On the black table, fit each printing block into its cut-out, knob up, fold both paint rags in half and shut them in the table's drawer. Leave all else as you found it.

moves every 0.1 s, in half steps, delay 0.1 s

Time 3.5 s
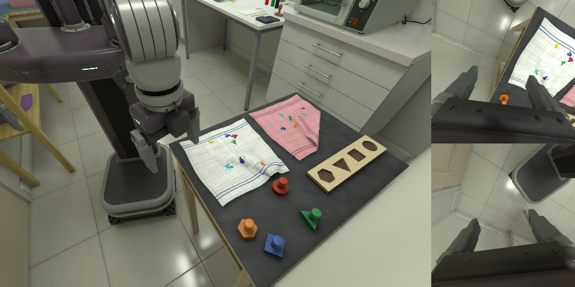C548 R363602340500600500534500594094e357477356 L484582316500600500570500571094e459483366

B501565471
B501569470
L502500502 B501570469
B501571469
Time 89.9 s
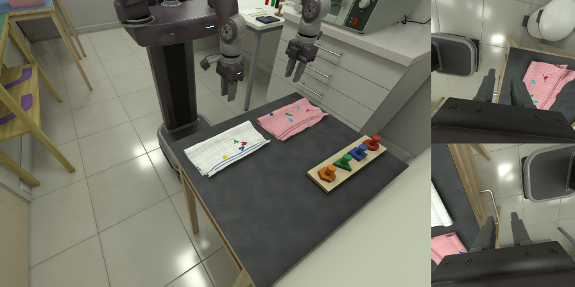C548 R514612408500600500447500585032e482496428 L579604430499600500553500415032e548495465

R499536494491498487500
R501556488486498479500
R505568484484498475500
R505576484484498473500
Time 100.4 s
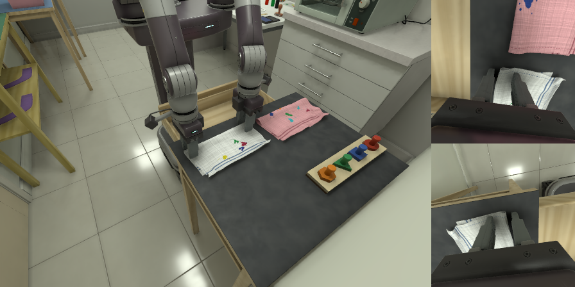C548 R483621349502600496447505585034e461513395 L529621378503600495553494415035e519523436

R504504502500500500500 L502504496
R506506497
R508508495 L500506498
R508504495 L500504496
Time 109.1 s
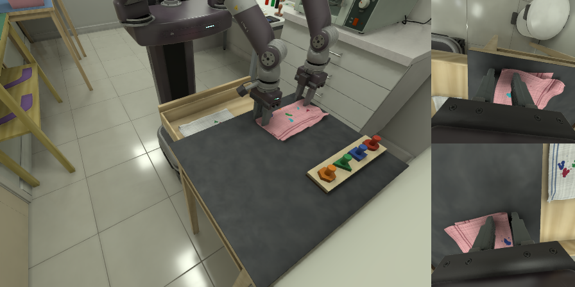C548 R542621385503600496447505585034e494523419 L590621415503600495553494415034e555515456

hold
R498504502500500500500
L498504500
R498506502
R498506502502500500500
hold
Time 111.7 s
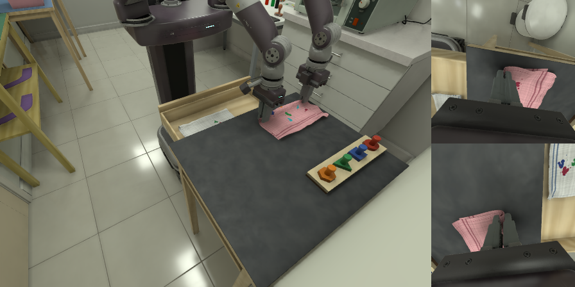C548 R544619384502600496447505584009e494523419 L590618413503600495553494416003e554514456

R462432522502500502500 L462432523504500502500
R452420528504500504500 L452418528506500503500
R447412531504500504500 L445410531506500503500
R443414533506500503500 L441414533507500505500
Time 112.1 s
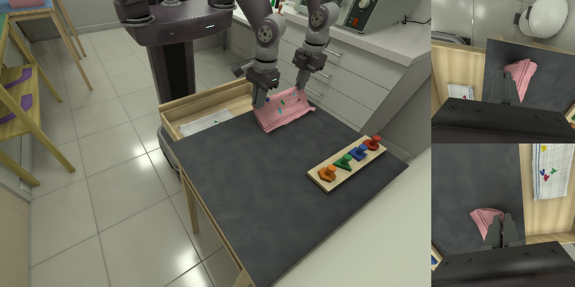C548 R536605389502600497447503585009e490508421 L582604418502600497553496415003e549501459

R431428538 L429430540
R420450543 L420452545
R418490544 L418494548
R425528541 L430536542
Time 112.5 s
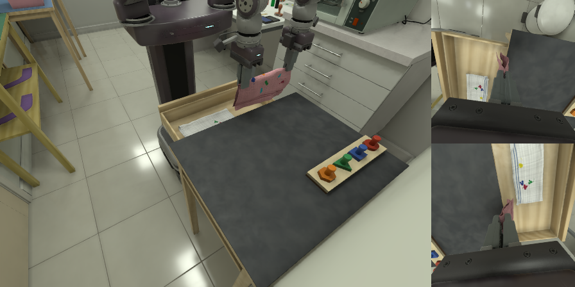C548 R520593398501600499447502585009e478488428 L565592427501600499553499415003e537485468

R452568526502500504500 L456576526502500502500
R479592514 L483598512
R493606509 L495608507
R491604513 L493606513
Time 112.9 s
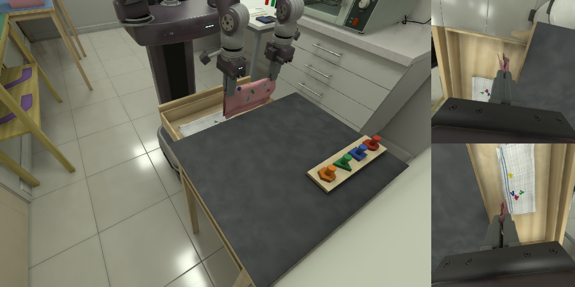C548 R514607402499600501447499585009e479492426 L560608431500600501553501415003e538491464

R481596530 L483598530
R470588545 L472588545
R463578558 L463580558
R460572564500500498500 L460574566
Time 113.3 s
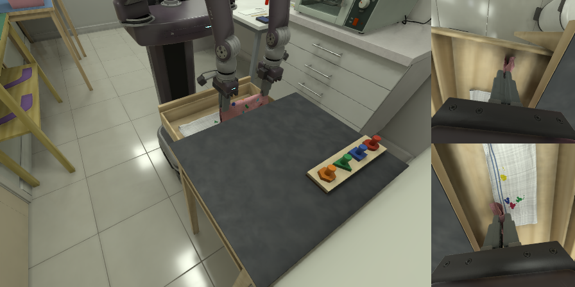C548 R508630410499600500447500585009e486508425 L554631439500600500553500415003e542507458

R458566566 L460568566
R459562562 L462562564
R466548549 L466548551
R477532534 L475532536
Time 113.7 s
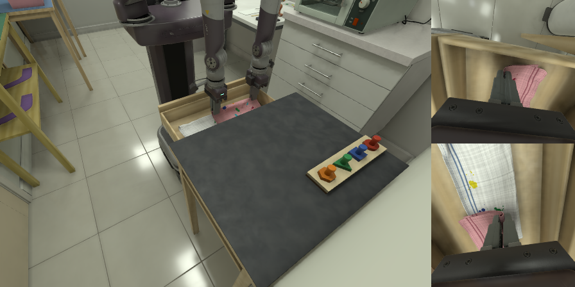C548 R501643422500600500447500585009e490516429 L547644451500600500553500415003e542517458

R488516519 L486516519
hold
hold
hold
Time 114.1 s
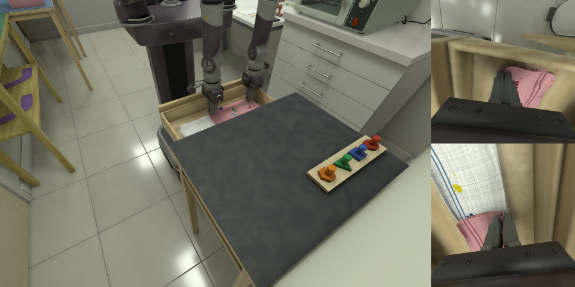C548 R499645425500600500447500585009e491518430 L545646454500600500553500415003e542519458

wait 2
R500498500 L500498500
hold
L500500500
hold
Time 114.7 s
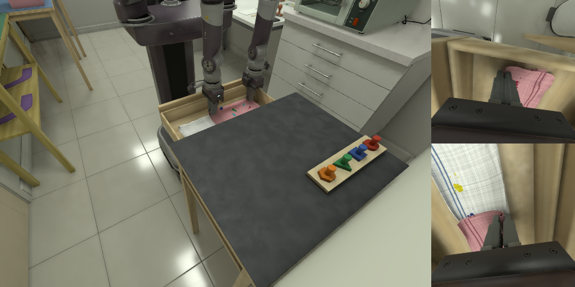C548 R499645425500600500447500585009e490518430 L545646453500600500553500415003e542519458

hold
R500498502500500500523 L498498500500500500529
hold
hold
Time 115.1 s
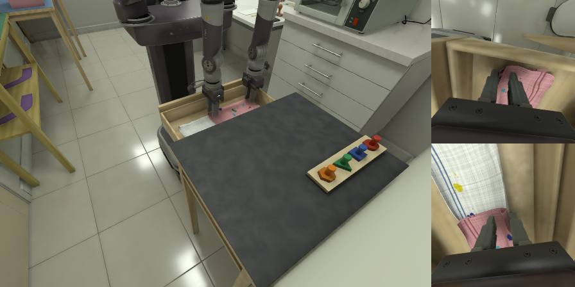C548 R500645425500600500447500585032e491518430 L545647453500600500553500416032e542520457

R498500500
R498496500 L500494500
R498476500 L500478500
R498450502 L498458500
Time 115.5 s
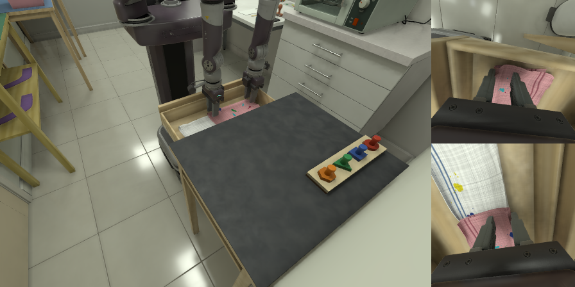C548 R500643425500600500447500585032e490516430 L546645453500600500553500415032e542518458

R496422504 L498434502
R493406509 L498414502
R483408532 L498404500
R469424559 L498402500
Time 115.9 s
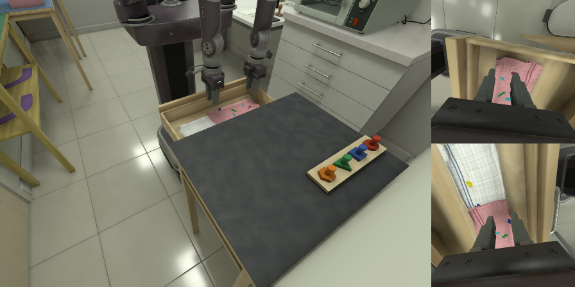C548 R498626427501600500447500585032e484500435 L545629453500600499553499416032e539502462

R457454582 L498404502
R450484593 L498412502
R452512593 L498430500
R457532580 L500450498
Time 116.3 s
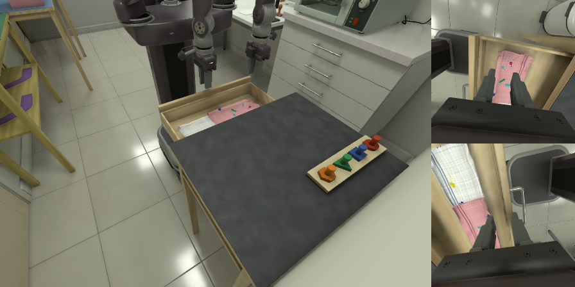C548 R490620443500600500447500585032e482493444 L545612453500600499554499416032e536489468

R469552557 L500474500
R483568532 L500490500
R493578513
R496578504
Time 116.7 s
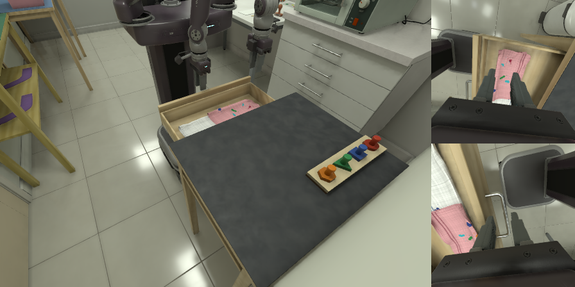C548 R486632453500600499447500585032e487503453 L545607453500600500553500415032e533484472

R496568502
R496552502
R496528500
R498508500
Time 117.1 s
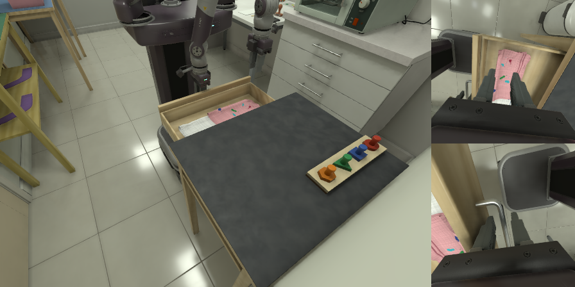C548 R485645453499600500447500585032e493517453 L546608453500600500553500415032e533484472

hold
hold
R498498500500500498468
hold
hold
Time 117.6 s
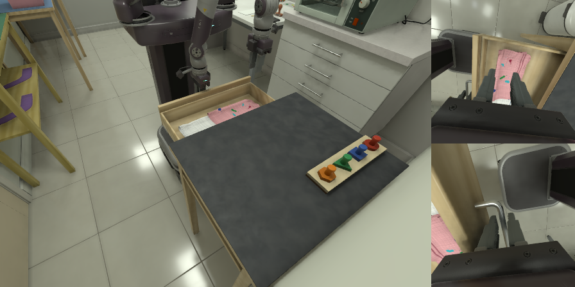C548 R485645453500600500447501585010e493519453 L546608453500600500553500415032e533484472

hold
R505500491
R518500472
R535500445500500500500
R551500421 L498500496
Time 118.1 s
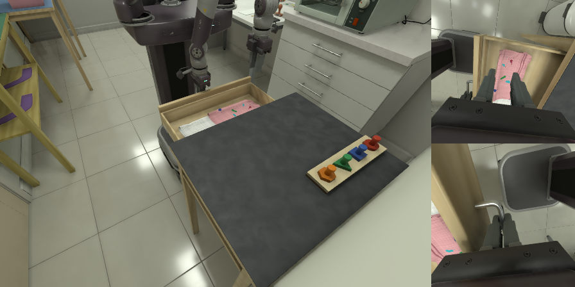C548 R487645450500600500446500584010e493519447 L545607454500600499553500415032e533484472

R560500408
R563500402
R565500400
R565500402497502492500e489510447 Le500500498
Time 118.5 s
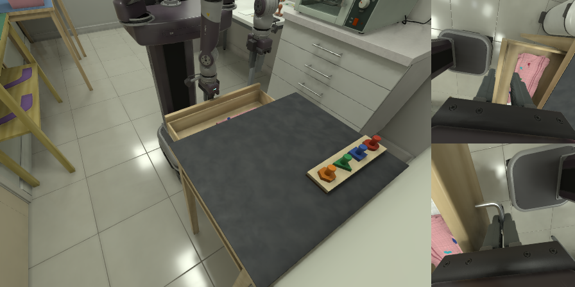C548 R496645435498600501446498584010e492519437 L545608454500600500553500415032e533484472

R567498402493500485500
R569498399486500473500
R564498412481500466500e491508465
R554498429481498466500e497508470 Le504498498
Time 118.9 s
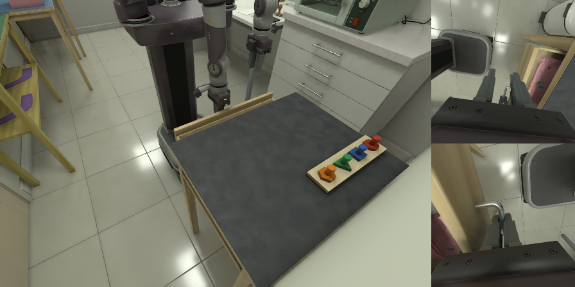C548 R508646416505600497446505584010e490521427 L545607453500600500553500415032e533484471

R541498446484498473500e496508482
R534496459488500481500e495508488
R529498465491500489500e499508488
R527498469
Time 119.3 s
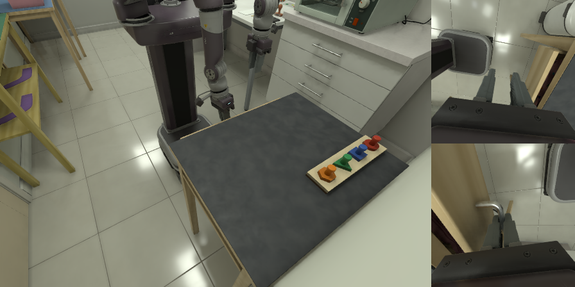C548 R515646405522597486448523582010e489522422 L545607453500600500553500415032e533484471

R524498472
R522498476
R520498480
R520498480
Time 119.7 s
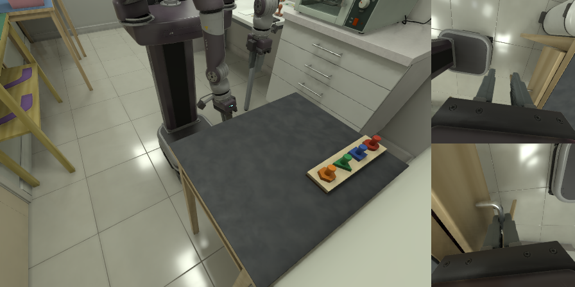C548 R517646402522596486448524582010e489523421 L545607453500600500553500415032e534484471

R518498482
hold
R513498491
hold
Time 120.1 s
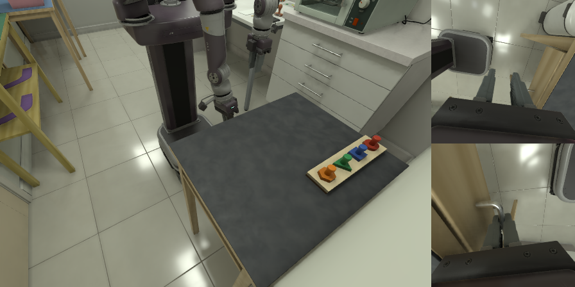C548 R518646400522596486448524582010e489523420 L545607453500600500553500415032e534484471

hold
R515498489
R517498484
hold
hold
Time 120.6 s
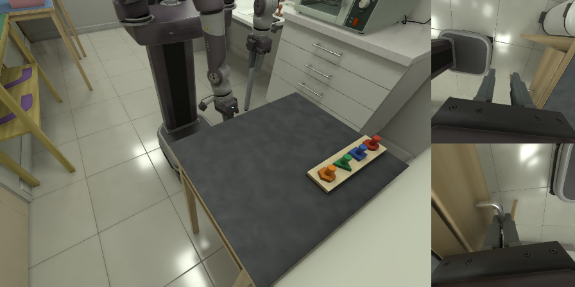C548 R518646400522596486448524582010e489523420 L545607454500600500553500415032e534484471

hold
R500500498500500500500
hold
hold
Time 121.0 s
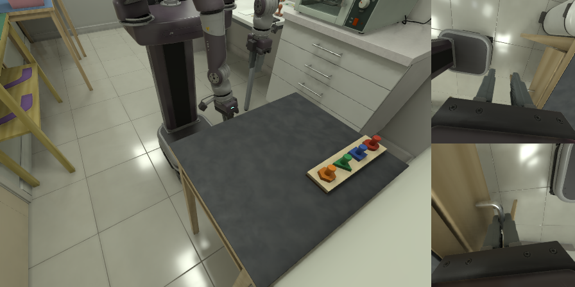C548 R518646400522597486448524582010e489523420 L545608453500600500553500415032e534484471

hold
R498498500
hold
hold
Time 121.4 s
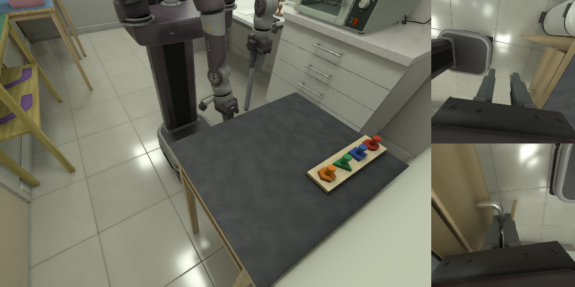C548 R518646400522597486448524582010e489523420 L545608453500600500553500415032e534484471

hold
R498498502500500500522
hold
hold
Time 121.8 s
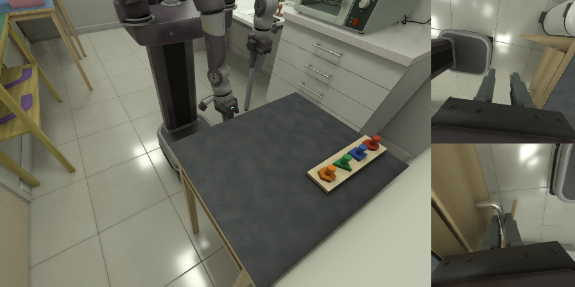C548 R518646400522597486448524582030e489523420 L545608453500600500553500415032e534484471

R498498500
hold
R496490502498500496500
R494476505
R489448509
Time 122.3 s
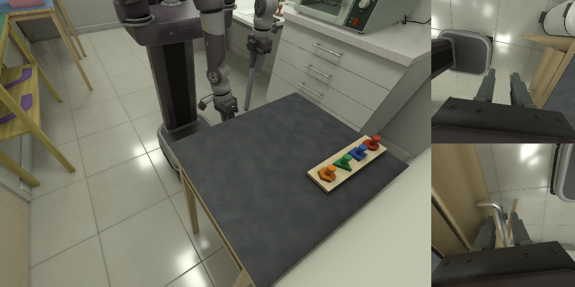C548 R517643401524596485448525582032e488521421 L545608453500600500553500415032e534484471

R479416514
R473398516
R472394519
R475408516500500500500
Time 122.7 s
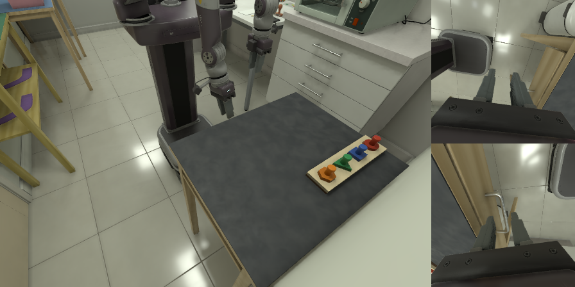C548 R513627403524596485448526582032e484508423 L545608453500600500553500415032e534484471

R481430512
R489458507
R494482505
hold
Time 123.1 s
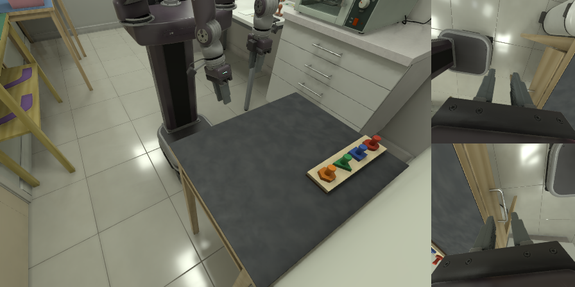C548 R510614405524596485448526581032e478494428 L545608453500600500553500415032e534484471

hold
hold
hold
hold
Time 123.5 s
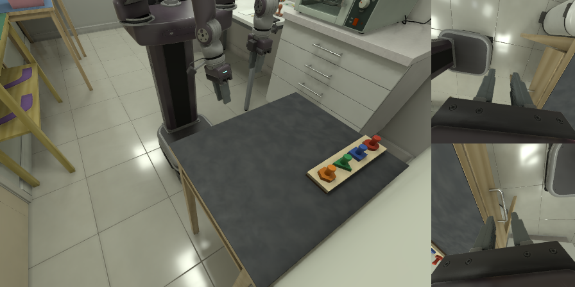C548 R510614405524596485448526582032e477493428 L545608453500600500553500415032e534484471

hold
hold
hold
hold
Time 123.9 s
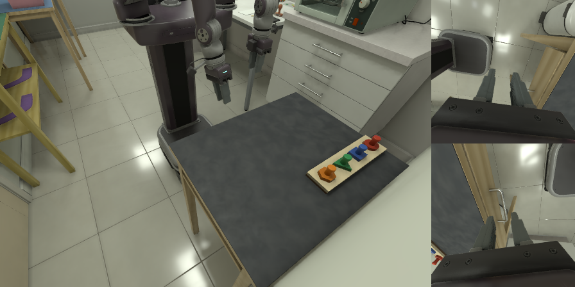C548 R510614405524596485448526582032e477493428 L545608453500600500553500415032e534484471

done
